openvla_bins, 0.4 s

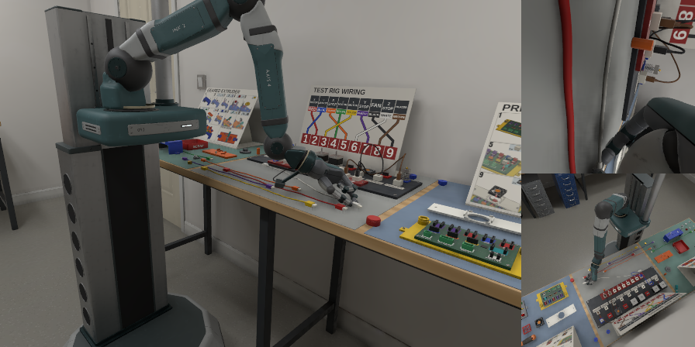R 232 72 816, 51 74 -44, 77 -16 62, 0, tips 16 38 121, 16 61 123, 7 43 70. Base. Camera 297, 3 -96 -27

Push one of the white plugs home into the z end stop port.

129 95 118 128 128 128 10 128 123 130 127 134 130 128 128 126 128 128 128
